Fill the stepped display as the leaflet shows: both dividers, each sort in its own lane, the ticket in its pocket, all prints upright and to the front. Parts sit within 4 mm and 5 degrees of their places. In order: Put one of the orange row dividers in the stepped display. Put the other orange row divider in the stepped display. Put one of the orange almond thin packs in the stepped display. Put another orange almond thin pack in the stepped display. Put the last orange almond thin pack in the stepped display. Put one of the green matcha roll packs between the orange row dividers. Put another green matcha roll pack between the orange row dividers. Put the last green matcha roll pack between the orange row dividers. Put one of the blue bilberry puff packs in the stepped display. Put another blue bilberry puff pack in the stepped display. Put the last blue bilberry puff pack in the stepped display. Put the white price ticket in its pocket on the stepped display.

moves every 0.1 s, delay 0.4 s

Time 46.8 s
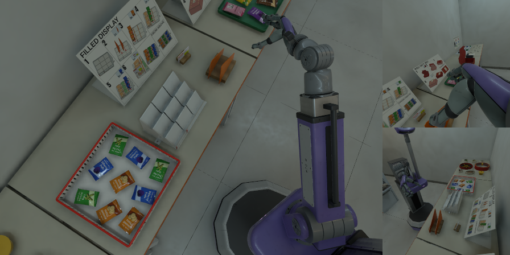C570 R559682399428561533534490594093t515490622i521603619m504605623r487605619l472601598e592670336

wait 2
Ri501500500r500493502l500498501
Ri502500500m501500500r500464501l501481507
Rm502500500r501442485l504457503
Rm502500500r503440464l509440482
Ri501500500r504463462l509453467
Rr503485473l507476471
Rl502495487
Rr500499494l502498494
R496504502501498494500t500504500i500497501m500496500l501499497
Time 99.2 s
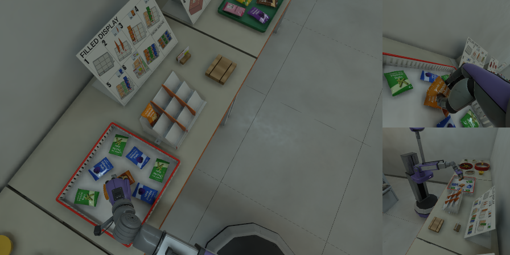C570 R436744284474594520476474593023t518528623i521566623m504566623r491532578l482532571e482709238

R538481565500521514500
R540484565502520520500
R540489564504518527500
R538499558506515533500
R533508550507511536500
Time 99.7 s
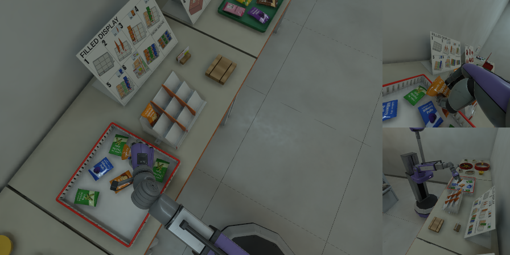C570 R453733316463588531514473595023t518528623i521566623m504566623r491532578l482532571e491703258

R526519535506507531500
R519523521505504522500
R511518509503502512500
hold
hold
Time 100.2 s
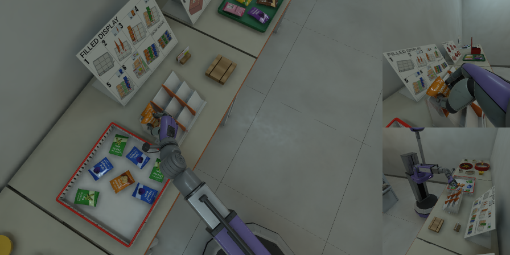C570 R469733342434558547546483587023t518528623i521566623m504566623r491532578l482532571e507714275

hold
hold
R505512498499501499500
R509525496
R511530496499501499500
R510526497
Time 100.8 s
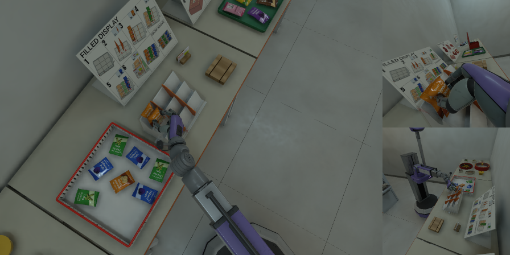C570 R471737344429550550549485586023t518528623i521566623m504566623r491532578l482532571e510721276

R508521497
R506517498
R504509499
hold
hold
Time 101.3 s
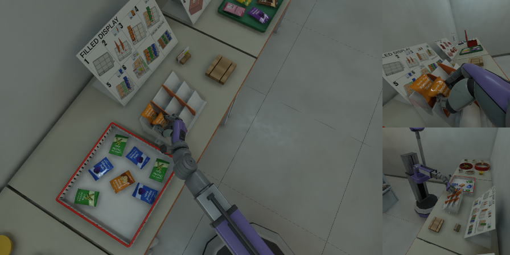C570 R475748343430551550550486585023t518528623i521566623m504566623r491532578l482532571e513730274

hold
hold
Rt499494500i500506500m500507500
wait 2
Rm501503500
Rt499497499m501505500
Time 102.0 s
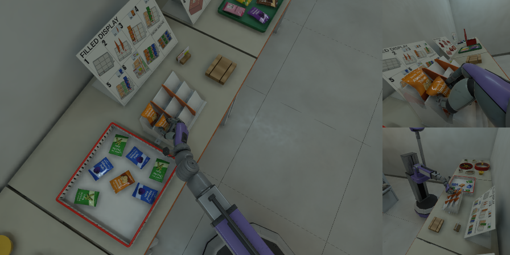C570 R476752343430551550550486585024t518528622i521566623m504566623r491532578l482532571e514732274

Rt498496499m501507500
Rt498494499m500508500
Rt497493500m499509501
Rt497492501m498508502
Rt496492502m498505502
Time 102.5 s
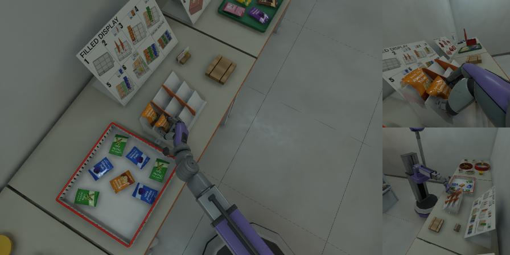C570 R476752343430551550550486585033t517524622i521572623m505571622r491532578l482532571e514732273

Rt496493503m498503502
Rt496494503m498502502
Rt496496502
R501500500t500499498i503504500m503504500
R504498499t500499497m504505499
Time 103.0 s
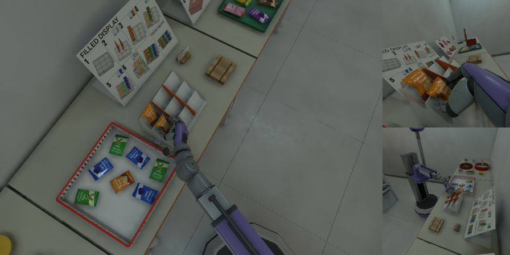C570 R476751342430551550550486585037t516521622i521572623m504573623r491532578l482532571e514732273

R507494497t500498497m504506499
R510490495m503505500
R511488494t500499500m500501500
R511488494t500500501m499499500
R509491495
